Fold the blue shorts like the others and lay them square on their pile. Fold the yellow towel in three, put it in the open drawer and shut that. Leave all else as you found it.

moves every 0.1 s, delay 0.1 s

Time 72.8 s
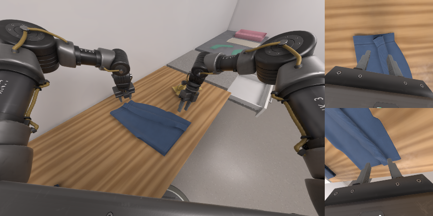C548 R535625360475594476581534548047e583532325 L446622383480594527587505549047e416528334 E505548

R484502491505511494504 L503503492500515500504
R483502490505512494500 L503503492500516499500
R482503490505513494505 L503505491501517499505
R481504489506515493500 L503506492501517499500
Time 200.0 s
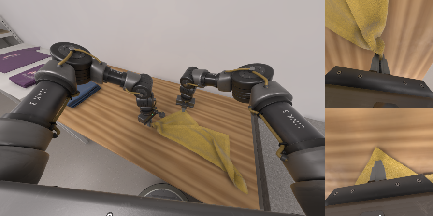C548 R543646378503599510596500471001e576553328 L486643346500600500441500420003e433542340 E505548

R500500500496500501540
R500500500499500501536
R500500500
R500500500500500500500
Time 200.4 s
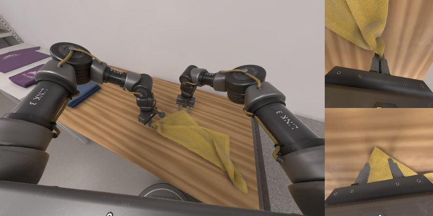C548 R543647378501600503596500471059e573555328 L486643346500600500441500420003e434542340 E505548

hold
hold
hold
R500501499
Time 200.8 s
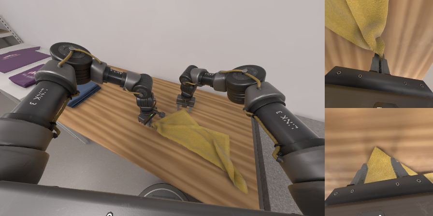C548 R543647378501600503596500471066e573555328 L486643346500600500441500420003e434542340 E505548

R500504499
R501506500
R501507500
R500506500
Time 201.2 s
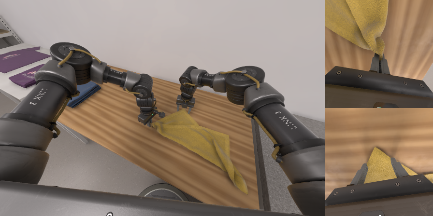C548 R543648378501600503596500471066e573555328 L486643346500600500441500420003e434542340 E505548

R500506499
R500506500
R500507500
R500506500
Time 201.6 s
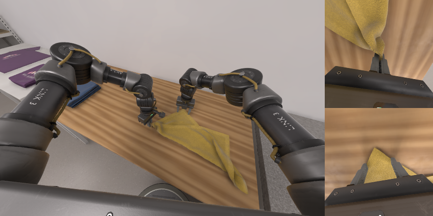C548 R543651378501600503596500471066e572557328 L486643346500600500441500420003e434542340 E505548

R500506500
R500505500
R500500500
hold
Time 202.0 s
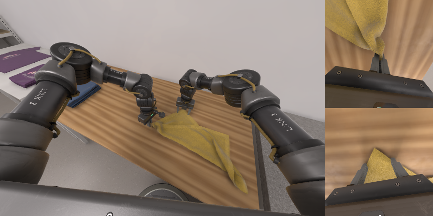C548 R543652378501600504596500471066e572558328 L486643347500600500441500420003e434542340 E505548

hold
hold
hold
hold
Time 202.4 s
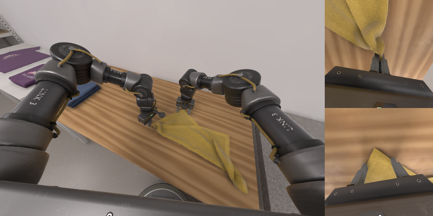C548 R543652378501600503596500471066e572558328 L486643347500600500441500420003e434542340 E505548

hold
hold
R500502499
hold
R500503500500500500494
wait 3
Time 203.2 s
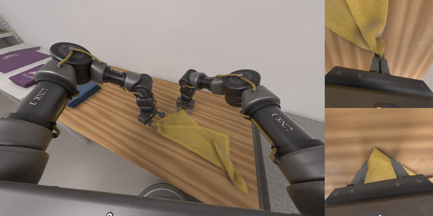C548 R543652378501600504596500471063e572558328 L486643347500600500441500420003e434542340 E505548

hold
R500503500
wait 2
R500503500500500500497
R500503500500500500490
R500503500500500500497
hold
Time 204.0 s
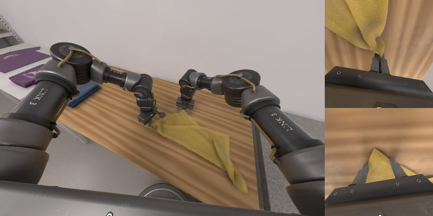C548 R543652378501600504596500471060e572558328 L486643347500600500441500420003e434542340 E505548

R500503499500500500497
hold
hold
hold
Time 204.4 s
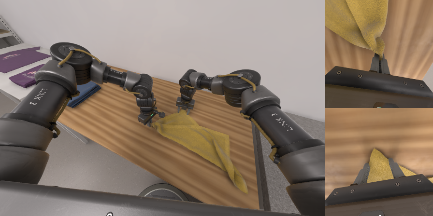C548 R543652378501600504596500471054e572558328 L486643347500600500441500420003e434542340 E505548

R500503500500500500494
hold
R500504500500500500494
hold
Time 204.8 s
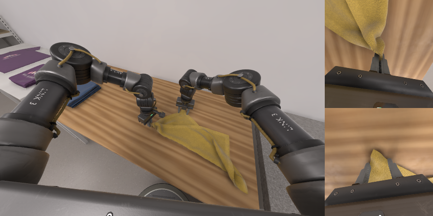C548 R543652378501600504596500471048e572558328 L486643347500600500441500420003e434542340 E505548

R500503500499500500494
hold
R500503500500500500494
hold
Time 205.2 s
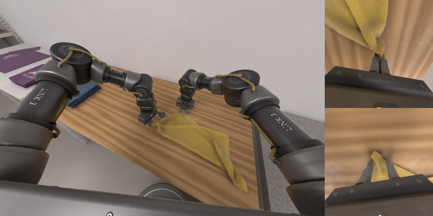C548 R543652378501600503596500471037e571558328 L486643347500600500441500419003e434542340 E505548

R501503500500500500494
hold
R500503500500500500494
hold
